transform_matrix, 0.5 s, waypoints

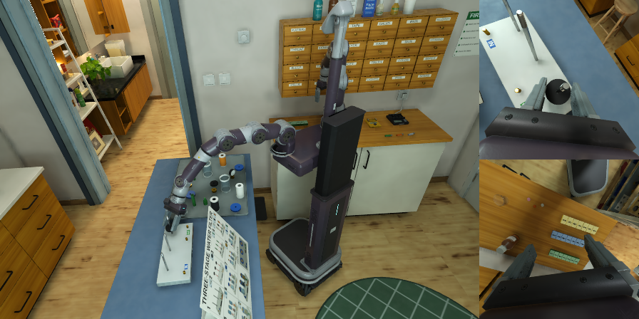R 299 -368 303, 0 0 -100, 0 100 0, 94. L 98 850 87, -23 58 -78, 93 36 -1, 47. Base. Camera -868 1027 1111, 69 -42 -59, -56 -83 -6
right matrix: -1.000 0.000 0.004 0.299 0.000 1.000 0.001 -0.368 -0.004 0.001 -1.000 0.303; gripper: 0.094
left matrix: -0.278 0.934 -0.227 0.098 0.733 0.358 0.579 0.850 0.622 -0.005 -0.783 0.087; gripper: 0.047
base: 0.000 0.000 0.000

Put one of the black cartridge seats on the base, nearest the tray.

left matrix: -0.276 0.934 -0.229 0.098 0.727 0.358 0.585 0.851 0.628 -0.005 -0.778 0.046; gripper: 0.044
